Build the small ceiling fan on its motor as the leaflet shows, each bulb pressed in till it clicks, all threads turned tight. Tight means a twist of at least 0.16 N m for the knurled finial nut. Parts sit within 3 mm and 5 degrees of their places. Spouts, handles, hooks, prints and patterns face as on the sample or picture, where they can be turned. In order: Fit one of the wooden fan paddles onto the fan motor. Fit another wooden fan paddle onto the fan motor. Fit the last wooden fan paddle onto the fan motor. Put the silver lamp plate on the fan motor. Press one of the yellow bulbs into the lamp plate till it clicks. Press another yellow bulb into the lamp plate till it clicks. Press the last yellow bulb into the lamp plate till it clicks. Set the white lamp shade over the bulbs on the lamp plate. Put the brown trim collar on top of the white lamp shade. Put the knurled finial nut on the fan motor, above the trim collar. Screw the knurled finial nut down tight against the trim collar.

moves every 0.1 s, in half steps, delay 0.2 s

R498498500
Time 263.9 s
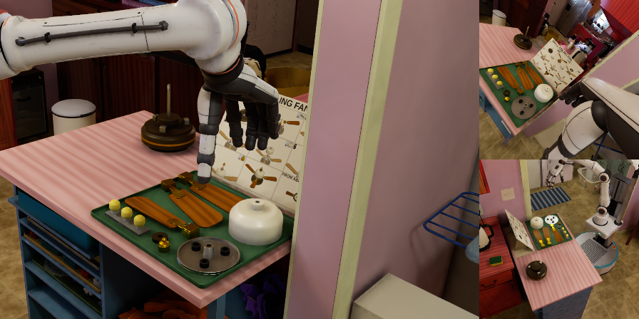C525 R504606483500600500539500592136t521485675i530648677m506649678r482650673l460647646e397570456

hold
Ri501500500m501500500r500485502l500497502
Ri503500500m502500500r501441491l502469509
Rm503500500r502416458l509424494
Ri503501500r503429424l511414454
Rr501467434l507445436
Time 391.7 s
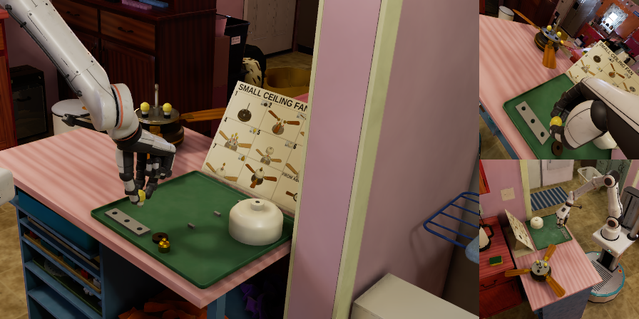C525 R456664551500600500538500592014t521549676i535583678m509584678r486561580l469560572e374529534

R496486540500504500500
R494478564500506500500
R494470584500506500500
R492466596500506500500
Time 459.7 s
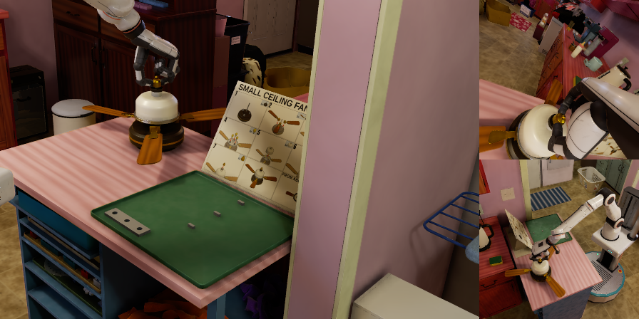C525 R450642680500600501588500547009t525545654i526587656m509564589r486560580l469559572e370537580

R498498498498586500500
R498498498498586500500
R496498498498582500500
R498498498498578500500
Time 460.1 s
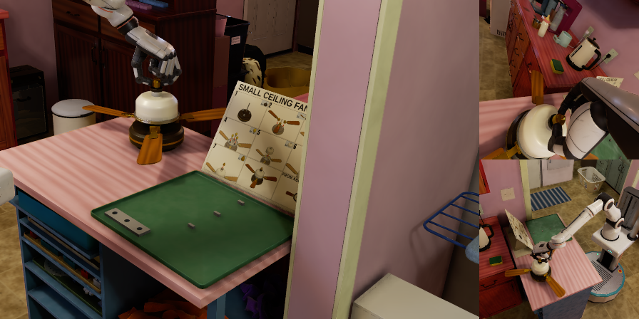C525 R450642680500600501600500496010t525544654i526586656m509564589r486560580l469559572e370542590

R498498498498572500500
R498498498498568502500
R498498498498556504500
R498500498498546504500
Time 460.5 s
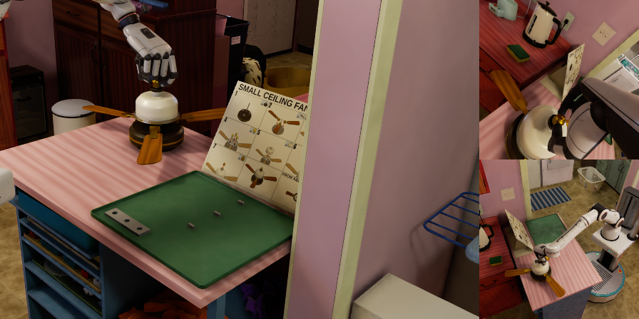C525 R450642680502600501576499435010t524544655i526586656m509564589r486560580l469559572e376561606

R498498498500526502500
R498500498500510502500t501506497i500496498r499501499
hold
R500498498
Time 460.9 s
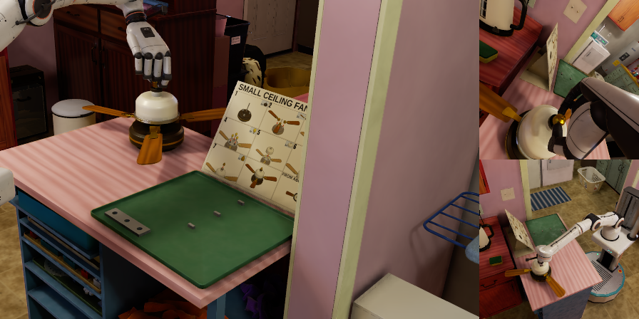C525 R449642680502600500555499417010t524544655i526586656m509564589r486560580l469559572e379572612

hold
Rt501505499
Rt500502499i500498499
Rt500499500i500501500
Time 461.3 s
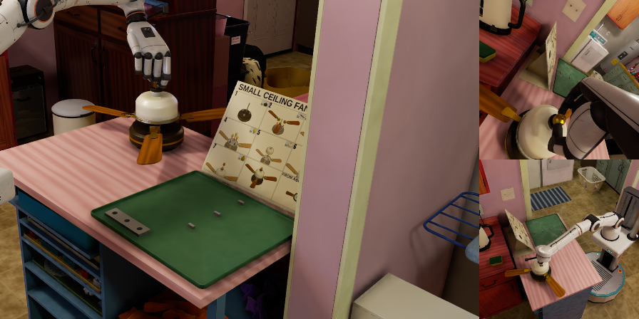C525 R449642680501600500555499416010t524544654i525587656m509564589r485561579l469559572e380573613

R498498498500498500500
Rt500498500i500502500
R500498496500488500500t500498500i500502500
R500496496502476500500t500496500i500504500
R500494496502460500500
R500496496500442500500i499503500m500499502r500499501l500499501
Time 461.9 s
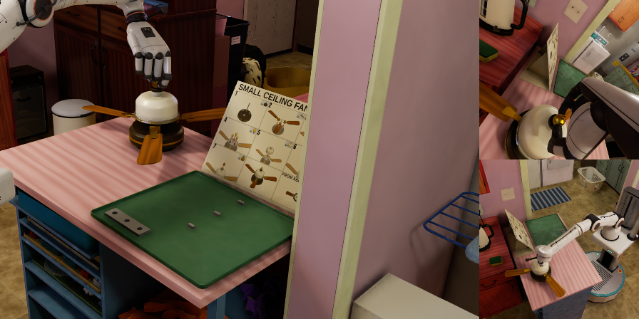C525 R450642680501600499561499420014t524541654i525589656m509564589r485561579l469559572e378568610

R500498498500434500500t500501500m500499508r500498506l501497504
R498498498502428500500t500501500m500499508r501498505l501496506
R500498498502420498500i500501500m500500509r501498509l501498507
R500496496502418498500m500500508
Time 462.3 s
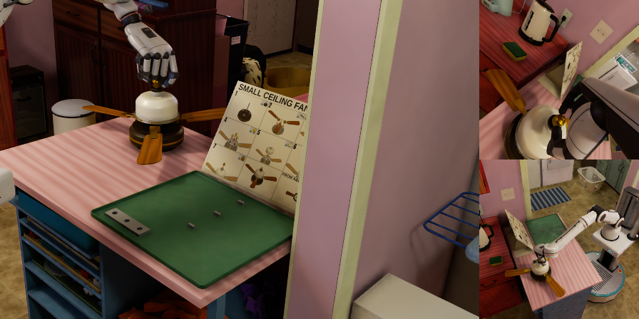C525 R450642680500600499589500454017t524539654i524593656m509563594r486559583l469557575e373551599

R500496498502414500500m500499507r499500505l501500503
R500496498504412500500r499500503l501500502
R500496498504426500500r500500503l501500502
R500496498504446500500m500500501r500500503l500500503
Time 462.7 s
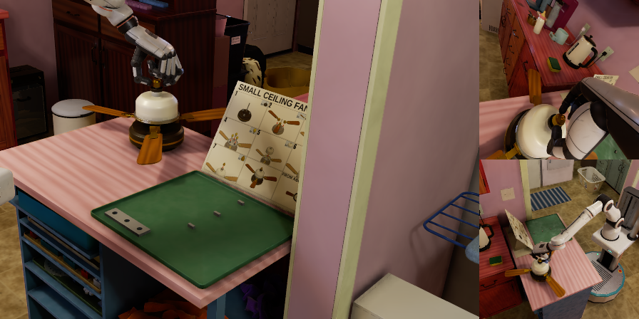C525 R450642680500600499599500516017t524540654i524594656m509562604r486558590l469556581e370539585

R500498500502456500500r500500502
R502498498502456500500
R502498498502458500500
R502496498502460500500
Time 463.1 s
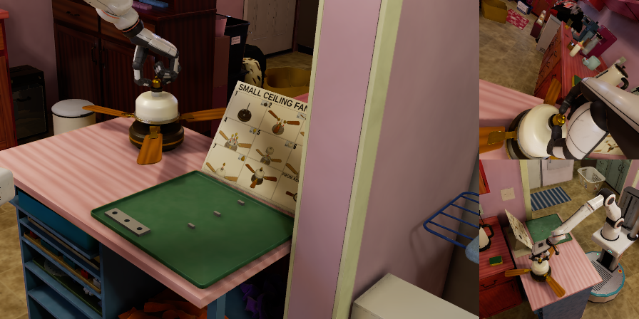C525 R450642680501600499585500552016t524540654i524594656m509562605r486558593l469556584e370537580

R500498498502462500500
R500498498502462502500
R500498498502464502500
R502498500502464502500
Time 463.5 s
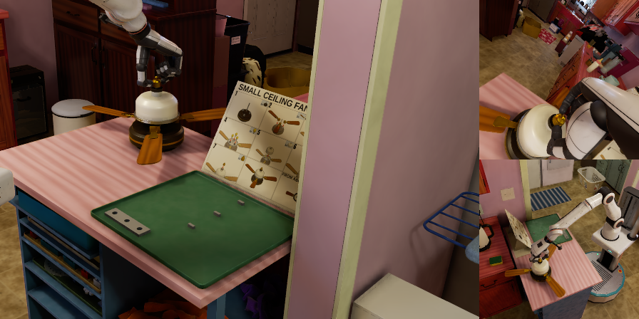C525 R450642680501600499565500576016t524540654i524594656m509562605r486558594l469556584e373536578

R500498500502462502500
R500500500502458502500
R498498500502454502500
R500498500502450502500
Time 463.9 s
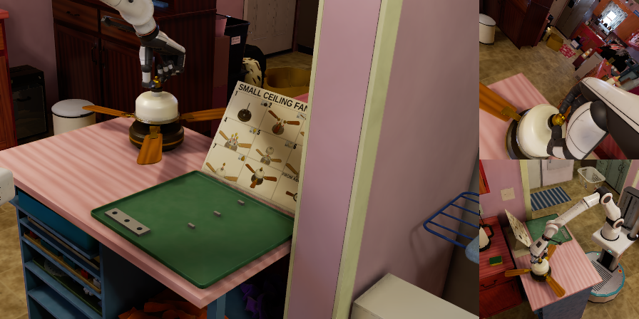C525 R451642680501600499542501591016t524540654i524594656m509562605r486558594l469556584e377538577

R500498500502448502500
R500498500502440502500
R498498502502428502500
R498500500500422502500
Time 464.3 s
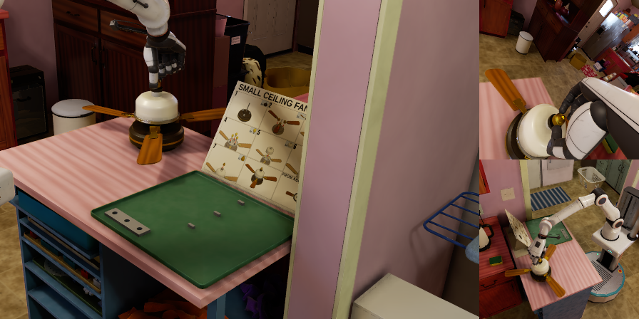C525 R451642681501600499506501600016t524540654i524594656m509562605r486558594l469556584e383542579

R498500500500426504500
R498500500500432504500
R498500498498436502500t500502500i500497500
R496500498498448502500t500505500i500495500
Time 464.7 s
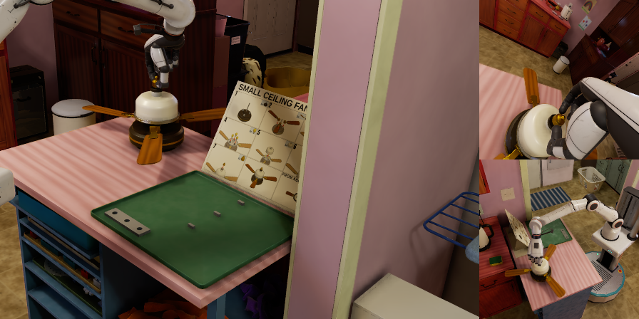C525 R451642681502600500453501588016t524540654i524594656m509562605r486558594l469556584e394555587

R496500498498460504500
R496502498498478504500i501495500
R496502500498496502500i500499500
R496500498500514502500t500497500
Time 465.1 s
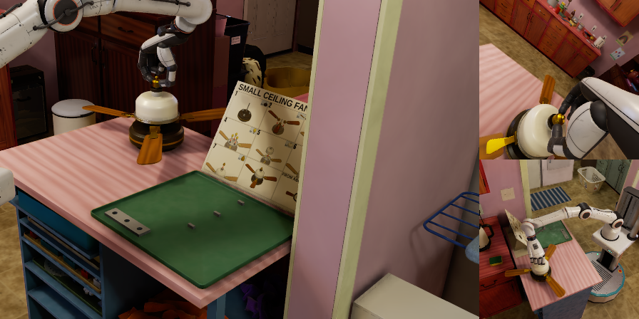C525 R451642681501600500421501561010t524544654i525590657m509562605r486558594l469556584e403573595

R498500498500530500500t500499499i500498498m500500499r500500499l501500499
R500498498500548500500t501502499i501495498m500500496r500500496l501501496
R500496496500560500500t501505498i501494497m500500495
R501496494502566498500i501496499m500500495r500500496l501501496
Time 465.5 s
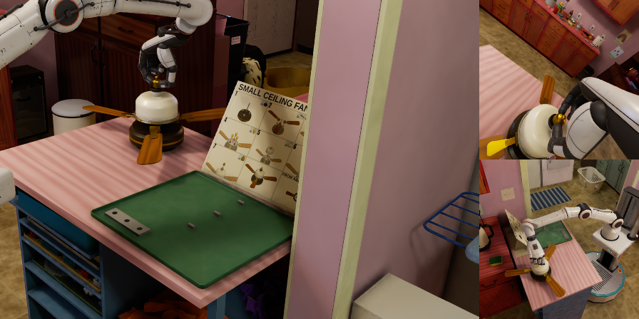C525 R450643681500600499431501572011t524543654i525589656m509562604r486558593l470556584e399564591

R500496496502572498500t501505499i501495499m500500495r500500496l501501497
R498496496502576498500m500500496r500500496l501501497
R498496496502576496500t500505499i500494498m500500496r500501496l500501497
R498496496502566496500m500500496r500501496l500501497
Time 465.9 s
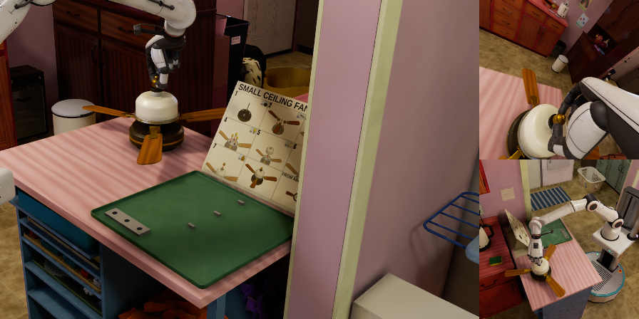C525 R451643681499600499476501597008t525544654i526587656m509562597r486558588l470557579e389548583

R498498496500554496500m500500496r500501496l500501497
R498498496500550498500t501505498m500500496r500501496l500501497
R498498496500548498500
R498498496500544498500i501494498m500502498r499502498l500501498
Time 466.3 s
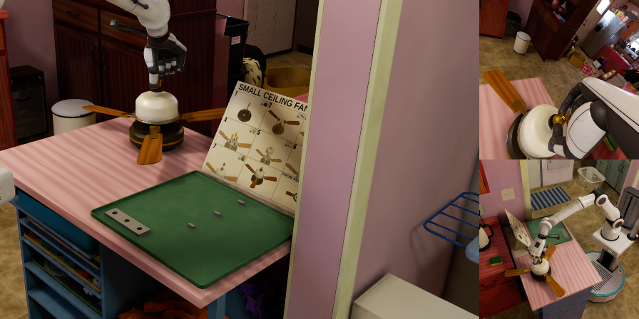C525 R451643681499600500519501598008t524545654i525587656m509562593r486558583l470558575e382541579

R498498496500538496500
R498498496498538498500
R498498498498536498500m500501499r500501499
R498498498500536498500
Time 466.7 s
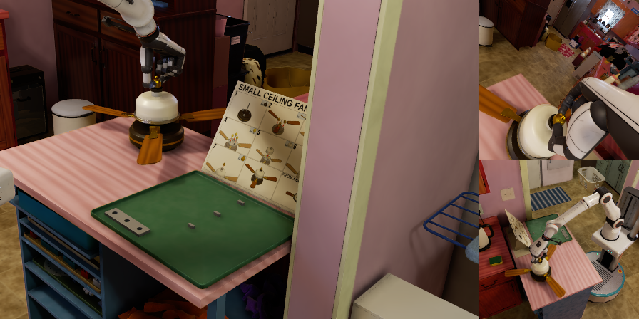C525 R451642681500600500550500587009t525545654i525587656m509563590r486560580l469560572e376537577

R498498496500538498500
R498498496498538498500
R498498498498540498500
R498498498498542498500
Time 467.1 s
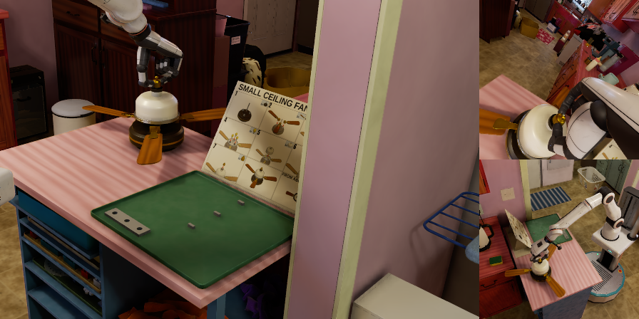C525 R451642680500600501572500569009t525545654i525587656m509564589r486561580l469560572e372536578

R498498496498544500500
R498498496498550500500
R498498496498566500500
R498498498498582498500
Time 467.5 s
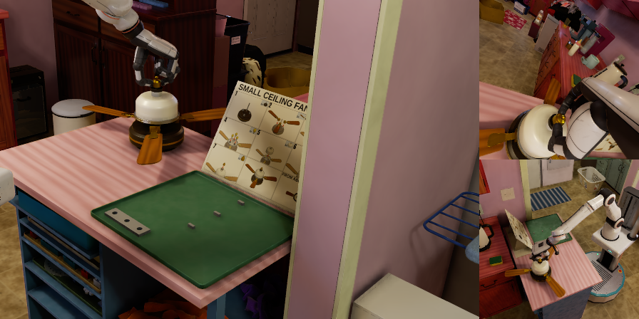C525 R450642680500600501592500538009t525545654i525586656m509564589r486561580l469560572e370538582

R496498498498586498500
R496498498498584500500
R498498498498580502500
R498498498498574502500
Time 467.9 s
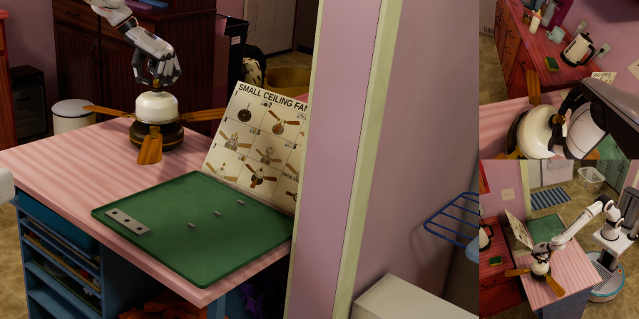C525 R450642680501600502598499478010t525544654i525586656m509564589r486561580l469560572e371547595

R498498498498568502500
R498498498498562502500
R498498498498550502500
R498500498498534502500
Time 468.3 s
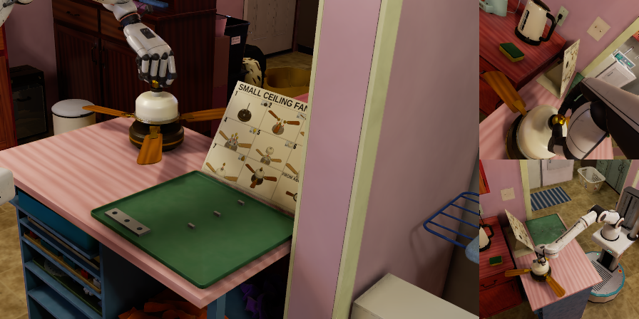C525 R450642680502600501571499430010t524544655i525586656m509564589r486561580l469560572e377564608

R498500498500516502500
hold
hold
R500498498500500502500
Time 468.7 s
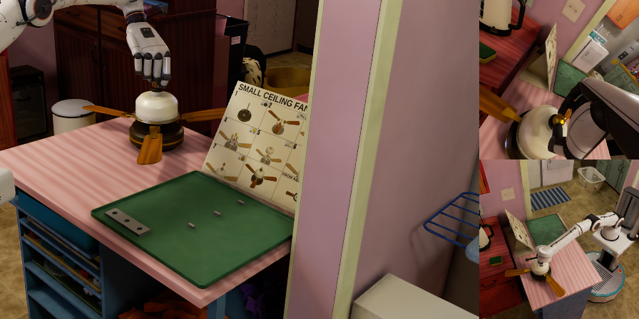C525 R449642680502600500555499416010t524544654i525586656m509564589r486561580l469560572e379572612

hold
hold
Rt501504499i501497499
R498498498500498500500t500501500i500499500
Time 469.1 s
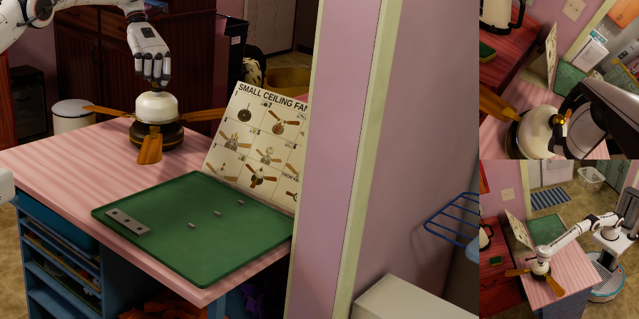C525 R449643680501600500555500416010t524544654i525586656m509564589r486561580l469560572e379573612

Rt500499500i500501500
R500498498500496500500t500498500i500501500
R500498496500486500500t500498500i500502500
R500496496500472500500t500497500i499502500
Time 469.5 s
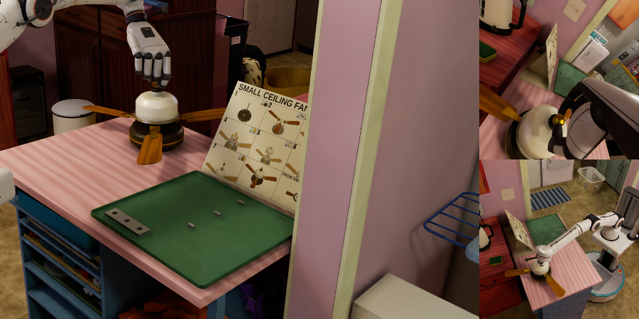C525 R450642680501600500556499417012t524542655i525587657m509564589r486561580l469560572e379572612

R500496496500454500500t500495500i499506499m500499505r500499502l501498503
R500496496500440500500t500496500m500498510r500495505l500498504
R498496498502432500500t500499500m500497511r500497509l501497508
R500496498502424500500t500502500i500501500m500499510r500499505l500499505
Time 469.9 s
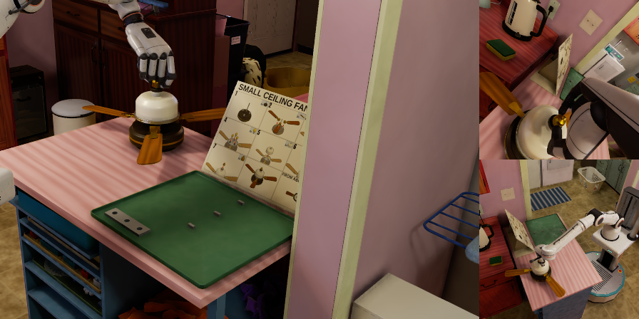C525 R450643680500600499576499435017t524539655i524591656m509563592r486560581l469559574e376563608

R500496498502420498500m500500506r500500503
R500496498502416498500m500501504r500500503l500500502
R500496498502414500500r500499504
R502496498504416500500l501500502
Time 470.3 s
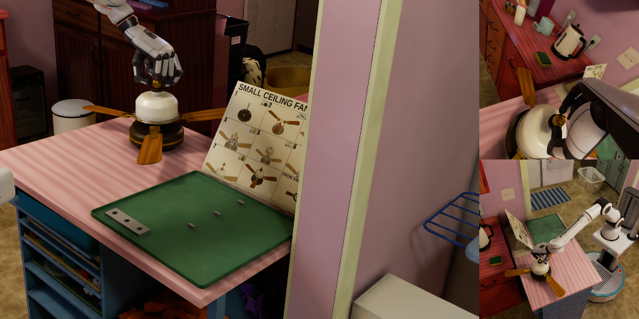C525 R450642680500600499599499488017t524540655i524594656m509562604r486557588l469557579e371546594

R502496498504430500500m500500501r500500503l501500502
R500496498504448500500l501500502
R500498498504456500500r500501502
R500498498502458500500l500499502
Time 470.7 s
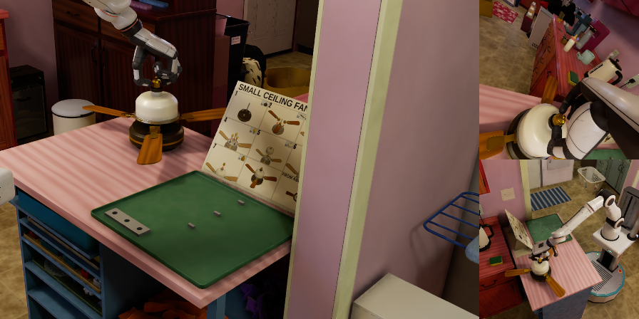C525 R450642680500600499588500547016t524540655i524594656m509562605r486557593l470557583e370537581

R502496498502460500500
R502496498502460500500
R502496498502462500500
R500498498502464502500
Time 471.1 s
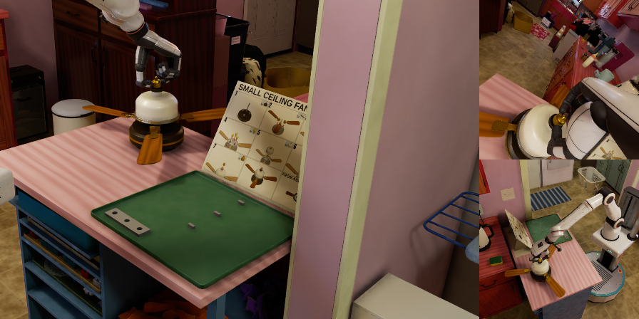C525 R450642681501600499569500572016t524540655i524594656m509562605r486557594l469556585e372536578

R500498498502464502500
R500498498502464502500
R500498500502460502500
R500498500502456502500
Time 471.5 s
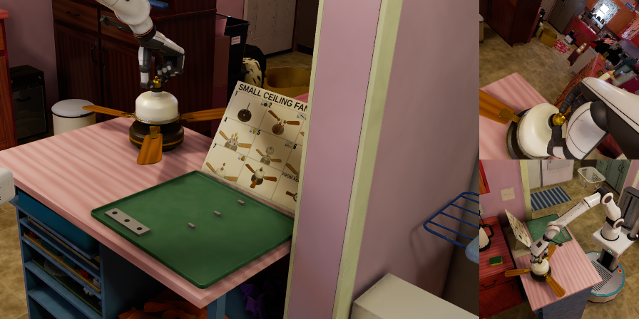C525 R451642680501600499549500587016t524540655i524594656m509562605r486557594l469556585e375537577

R500498502502452502500
R500498500502450502500
R500498500502448502500
R498498500502438502500
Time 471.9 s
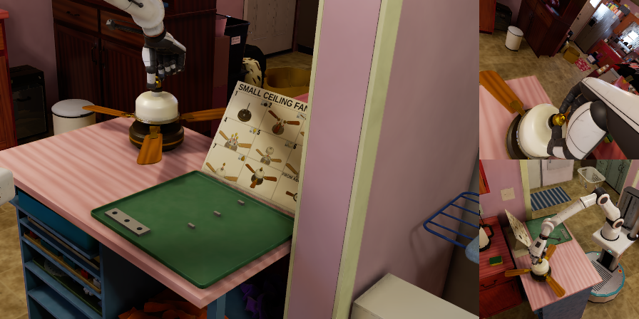C525 R451642681501600499517501598016t524540655i524594656m509562605r486557594l469556585e380540578

R498498500500426502500
R498498500500424502500
R498500500500428504500
R498500500500434504500
